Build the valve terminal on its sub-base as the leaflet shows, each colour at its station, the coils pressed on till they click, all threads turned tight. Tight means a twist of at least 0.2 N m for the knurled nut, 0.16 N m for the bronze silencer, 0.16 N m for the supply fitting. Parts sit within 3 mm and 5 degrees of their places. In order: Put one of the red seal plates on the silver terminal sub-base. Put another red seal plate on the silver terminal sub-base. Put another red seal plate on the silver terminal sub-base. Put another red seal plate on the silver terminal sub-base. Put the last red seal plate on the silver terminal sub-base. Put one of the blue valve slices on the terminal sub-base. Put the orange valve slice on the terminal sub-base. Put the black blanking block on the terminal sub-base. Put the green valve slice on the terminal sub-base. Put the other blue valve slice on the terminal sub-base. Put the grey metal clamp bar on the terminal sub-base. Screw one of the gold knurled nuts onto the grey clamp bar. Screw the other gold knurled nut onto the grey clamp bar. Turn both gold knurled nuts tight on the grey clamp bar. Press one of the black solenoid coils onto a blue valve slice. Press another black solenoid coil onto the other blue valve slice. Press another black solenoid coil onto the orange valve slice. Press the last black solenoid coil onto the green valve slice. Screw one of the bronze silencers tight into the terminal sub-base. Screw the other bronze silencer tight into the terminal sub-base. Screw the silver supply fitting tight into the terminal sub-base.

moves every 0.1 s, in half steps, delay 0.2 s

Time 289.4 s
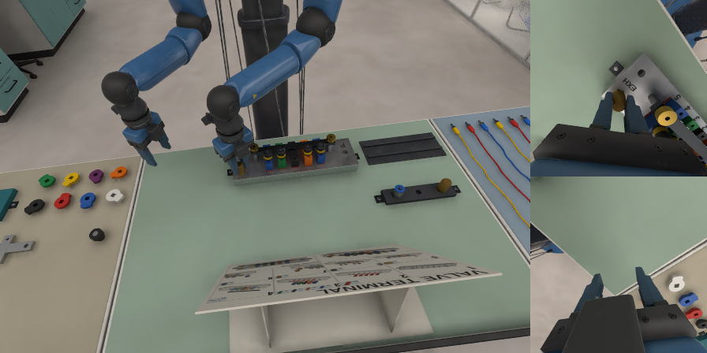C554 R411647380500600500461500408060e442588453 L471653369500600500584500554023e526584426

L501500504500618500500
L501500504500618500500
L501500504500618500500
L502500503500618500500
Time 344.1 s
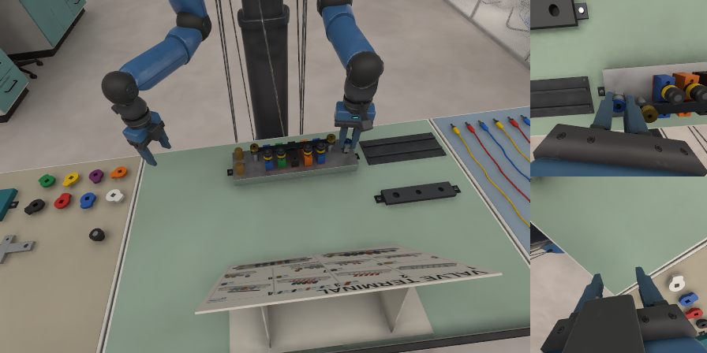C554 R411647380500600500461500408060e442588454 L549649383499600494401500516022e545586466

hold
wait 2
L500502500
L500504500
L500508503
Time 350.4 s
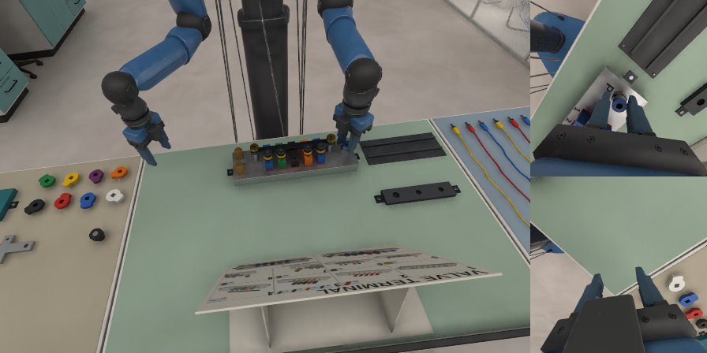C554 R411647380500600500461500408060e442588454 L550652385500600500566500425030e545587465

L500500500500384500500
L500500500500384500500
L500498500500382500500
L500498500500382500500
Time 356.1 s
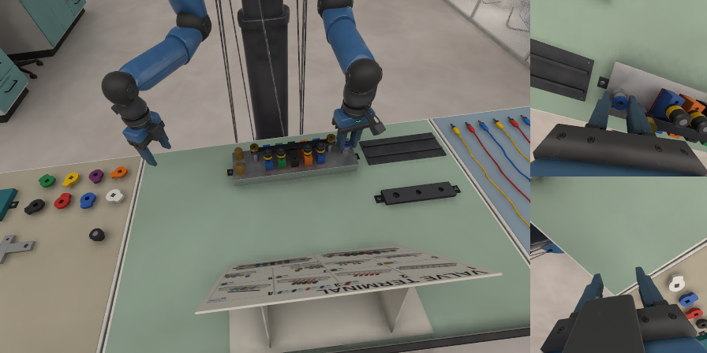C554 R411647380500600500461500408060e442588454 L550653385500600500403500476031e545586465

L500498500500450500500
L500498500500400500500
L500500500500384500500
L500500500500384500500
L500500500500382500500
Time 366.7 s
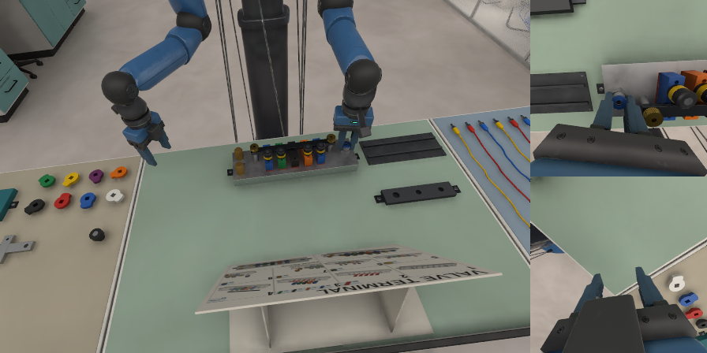C554 R411647380500600500461500408060e442588454 L550653385500600500402500518022e545587464

L498500501500618500500
L497500502500618500500
L497500502500618500500
L496500505501618502500
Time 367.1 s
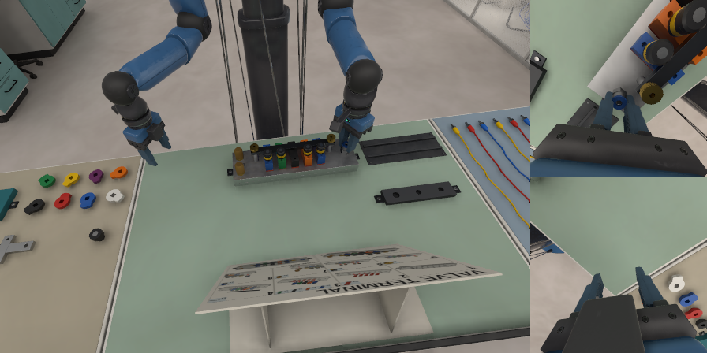C554 R411647380500600500461500408060e442588454 L550653385500600500451500587022e545587464

L496500505501618502500
L495500506501620502500
L496500508503620500500
L497500510503618500500
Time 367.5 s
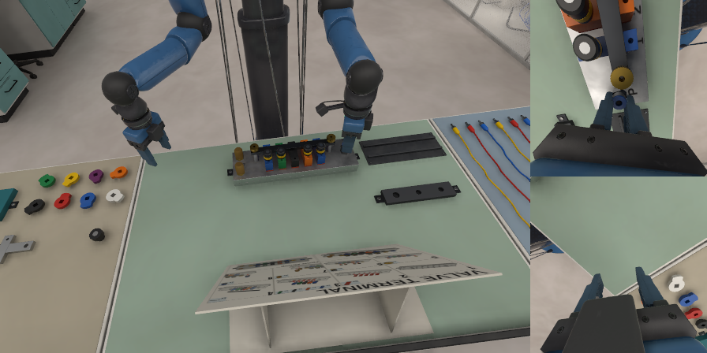C554 R411647380500600500461500408060e442588453 L550653384500600499538500593022e545587464

L497500510502618499500
L498500511502618499500
L498500511503618500500
L499500513504618499500
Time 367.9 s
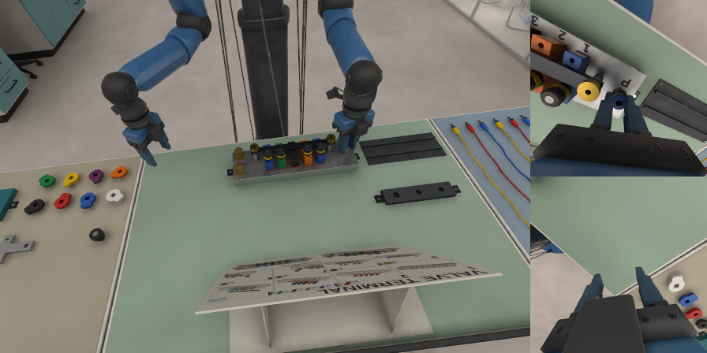C554 R411647380500600500461500408060e442588453 L550653384500600499596500528022e545587464

L501500512503618498500
L502500513503618498500
L504500512502620499500
L505500511502618499500
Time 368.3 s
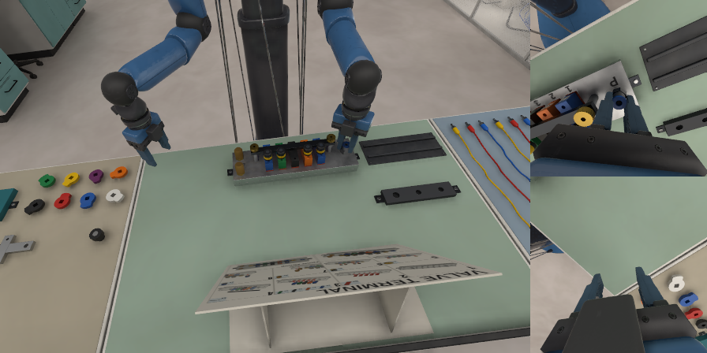C554 R411647380500600500461500408060e442588454 L549653384499600499582500443022e545587464

L505500511500618497500
L507500510500618497500
L507500507500618497500
L507500507500618497500
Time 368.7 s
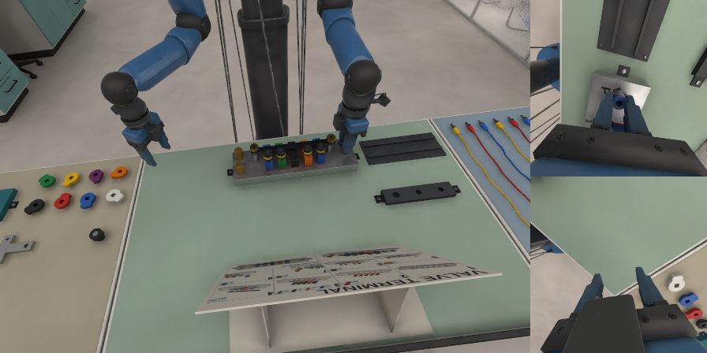C554 R411647380500600500461500408060e442588454 L549653384499600499506499400022e545587464

L506500505500618497500
L508500504500616497500
L507500503499610498510
L506500501499576498508
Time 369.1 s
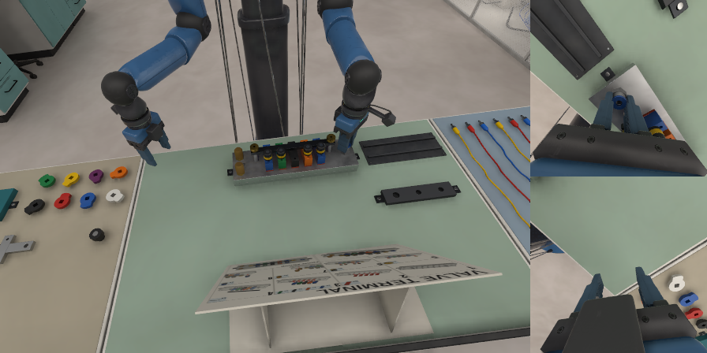C554 R411647380500600500461500408060e442588454 L549653385499600500426500433022e545587464

L504500502499538498500
L504500502499514498500
L503500500
hold
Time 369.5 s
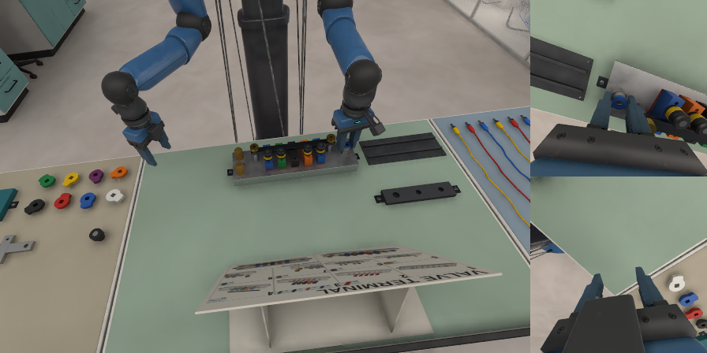C554 R411647380500600500461500408060e442588454 L550653385500600500403500475032e545587464

hold
hold
hold
hold
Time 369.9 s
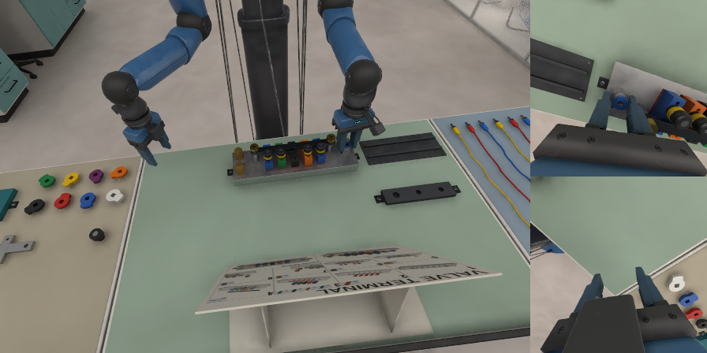C554 R411647380500600500461500408060e442588454 L550653385500600500403500475030e545586465

L500500500500454500500
L500500500500406500500
L500500500500390500500
L500498500500390500500
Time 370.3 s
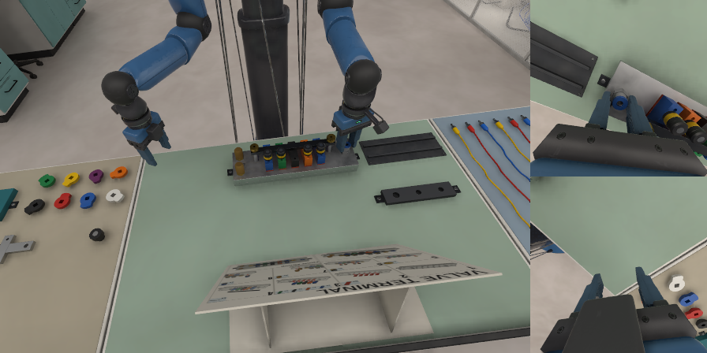C554 R411647380500600500461500408060e442588454 L550653385500600500412500453030e545586465

L500498500500390500500
L500500500500388500500
L500500500500388500500
L500500500500390500500
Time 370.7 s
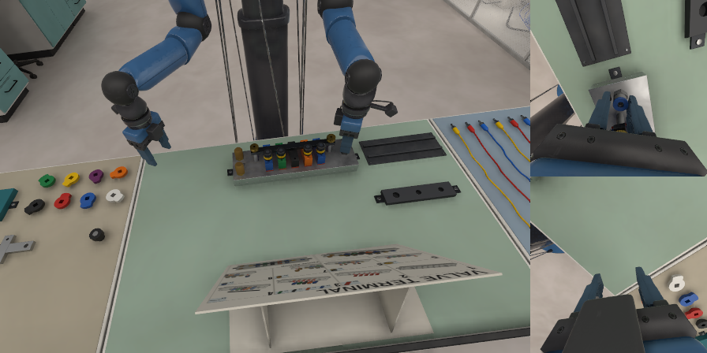C554 R411647380500600500461500408060e442588454 L550653385500600500477500403030e545586465

L500500500500390500500
L500500500500388500500
L500498500500388500500
L500498500500388500500
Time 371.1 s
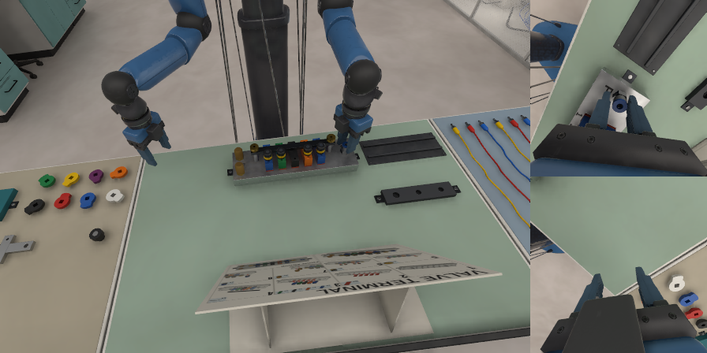C554 R411647380500600500461500408060e442588454 L550653385500600500557500418030e545587465

L500500500500390500500
L500500500500396500482
L500500500500428500500
L500500500500464500500
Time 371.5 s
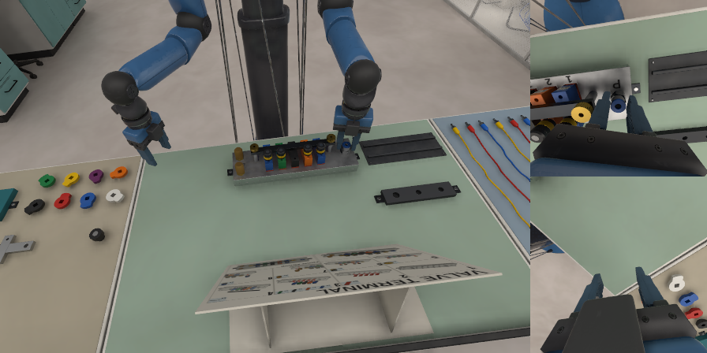C554 R411647380500600500461500408060e442588454 L550653385500600500599500488030e545587464

L500500500500488500500
hold
L501498502500500500500
hold
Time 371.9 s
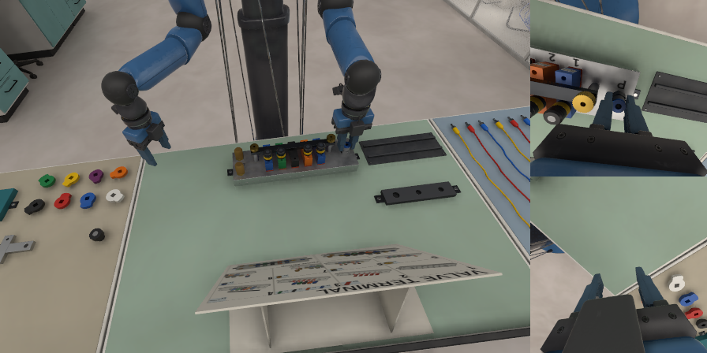C554 R411647380500600500461500408060e442588454 L549653385500600500599500514023e545587464

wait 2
L501498502500546500500
L501496502500594500500
L501494502500610500500
L501494502500610500500
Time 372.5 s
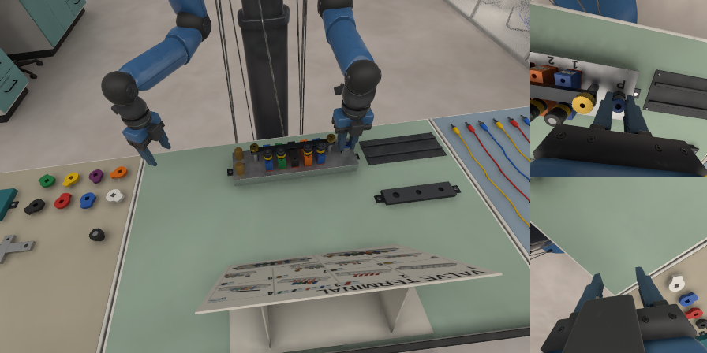C554 R411647380500600500461500408060e442588453 L549653385500600500600500500023e545587464

L500494503500612500500
L498494501500612500500
L498494504500612500500
L498494504500612500500
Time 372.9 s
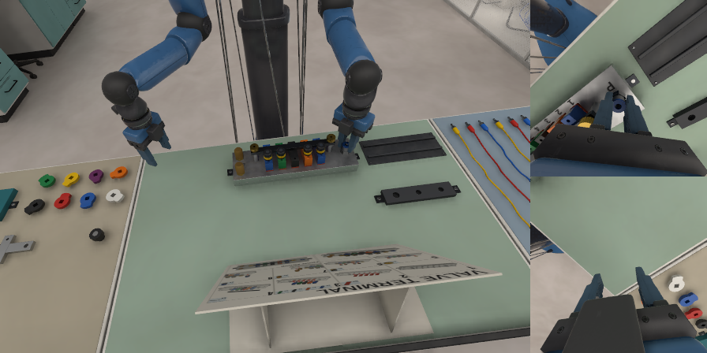C554 R411647380500600500461500408060e442588453 L550653385500600500566500425023e545587465

L496492505500610500500
L496492505500612500500
L497494507502614499500
L497494507502614499500
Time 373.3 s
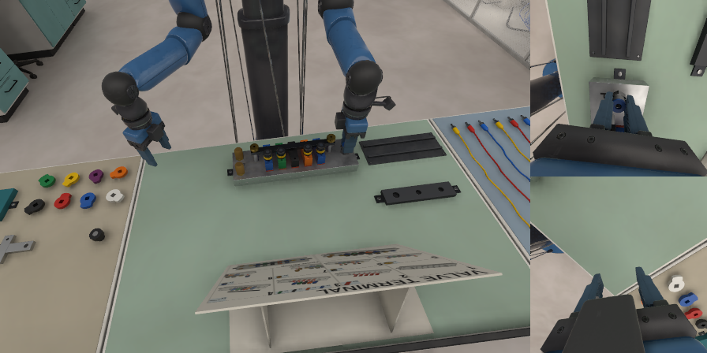C554 R411647380500600500461500408060e442588453 L550653384500600500489500401023e545587464

L499494508503612500500
L500496507503606500500
L502496506502574499500
L502498506500538500500
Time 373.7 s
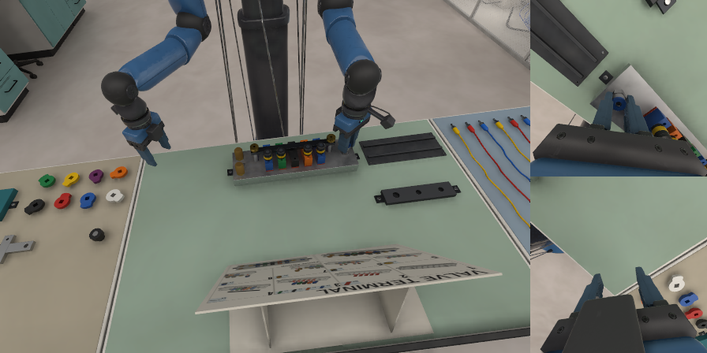C554 R411647380500600500461500408060e442588454 L549653384500600500418500442023e545587464

L502498503500516500500
hold
hold
L501500502500500500500
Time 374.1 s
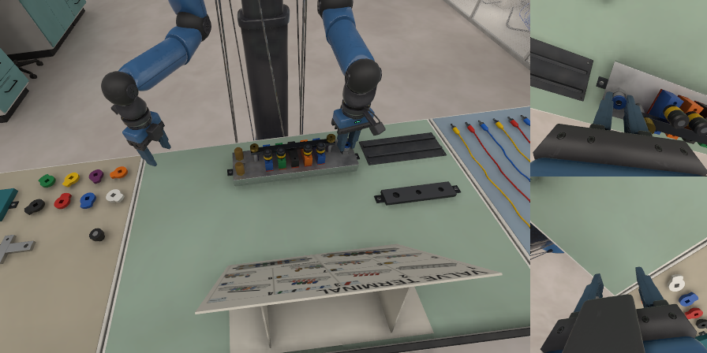C554 R411647380500600500461500408060e442588454 L549653385500600500403500475023e545586465

hold
hold
hold
L500500500
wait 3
L500500500500500500510
L500500500500500500508
hold
hold
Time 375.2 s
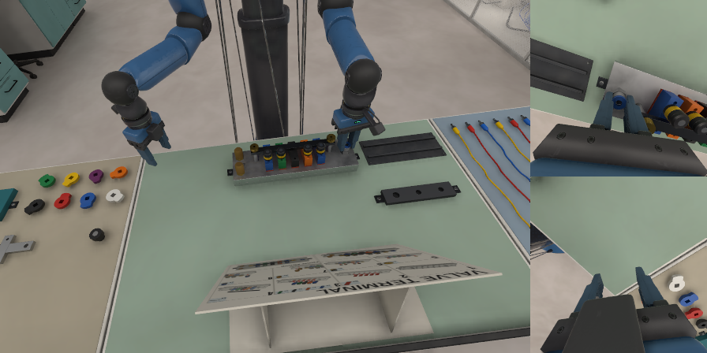C554 R411647380500600500461500408060e442588454 L549653385500600500403500475022e545587464

hold
L501488502
L502470503500502500500
L512462499500492500500
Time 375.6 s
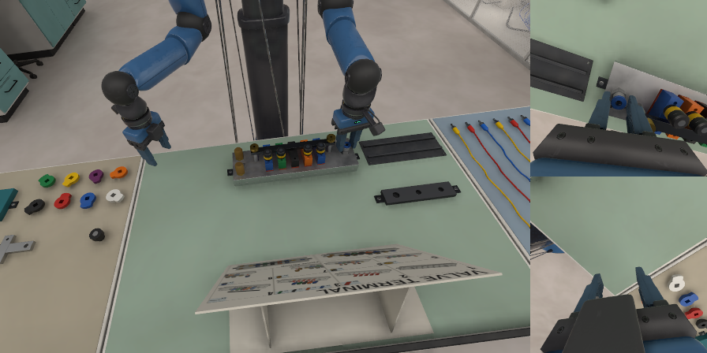C554 R411647380500600500461500408060e442588454 L549653385500600500403500475030e545587464

L530462494502474499500
L544470489502450499500
L554478487500426500500
L558482486500410500500
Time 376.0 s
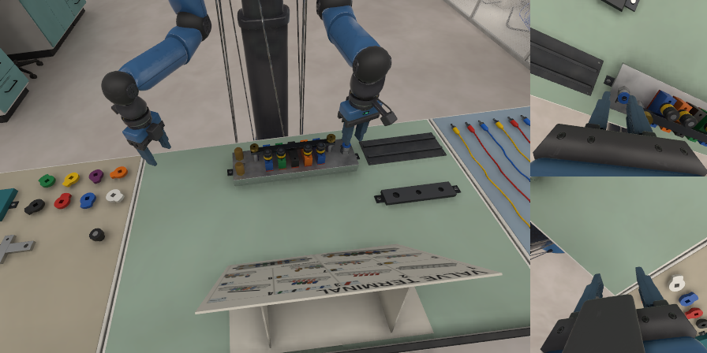C554 R411647380500600500461500408060e442588454 L554645384500600500407500462030e544587464

L557484487500404500500
L554484487502404499500
L552486488502406499540
L552486488499410498540
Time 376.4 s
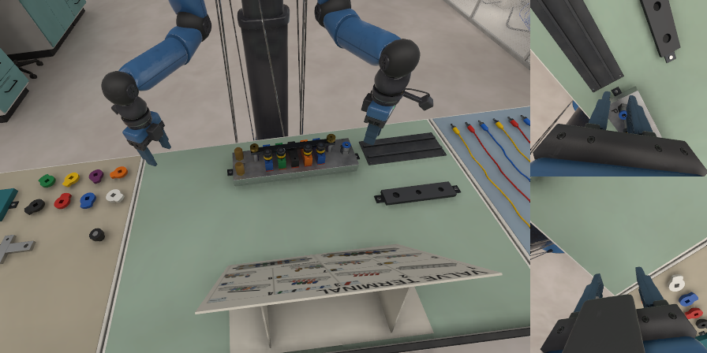C554 R411647380500600500461500408060e442588454 L566641381499600500452500412030e543588458

L551486489499420498540
L545488491502438499540
L533490491502458499540
L519494496500476500500
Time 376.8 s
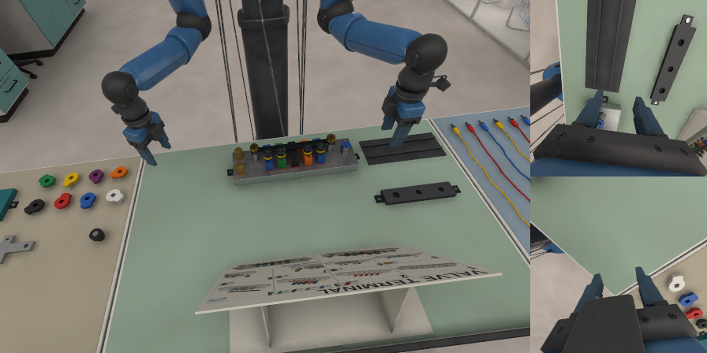C554 R411647380500600500461500408060e442588454 L577638378500600500515500401060e544588451

hold
hold
hold
hold
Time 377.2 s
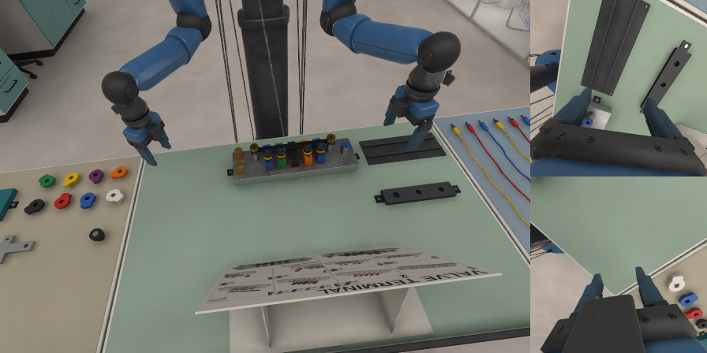C554 R411647380500600500461500408060e442588454 L581637377500600500530500405093e545588448

hold
hold
hold
hold
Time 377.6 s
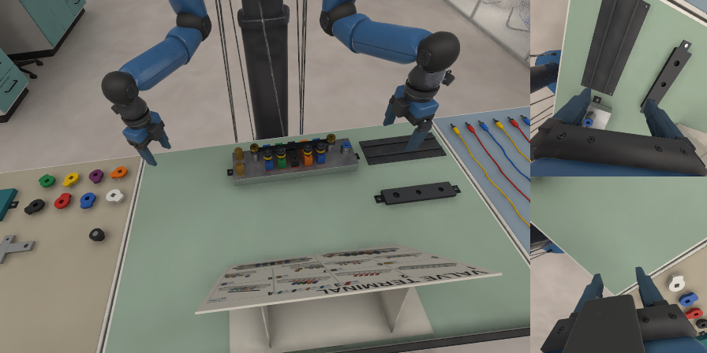C554 R411647380500600500461500408060e442588454 L581637378500600500529500404093e545588448

hold
hold
hold
hold
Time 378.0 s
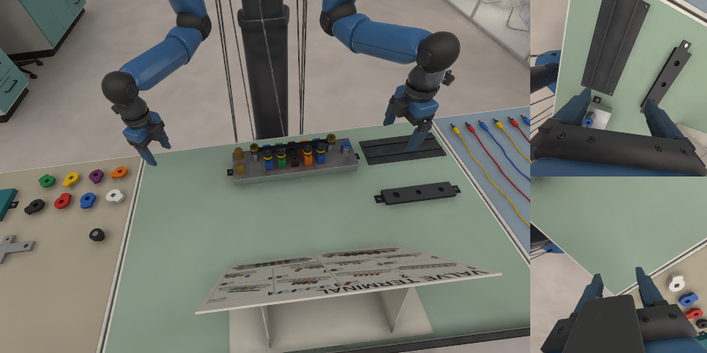C554 R411647380500600500461500408060e442588454 L581637378500600500529500404093e545588448

done
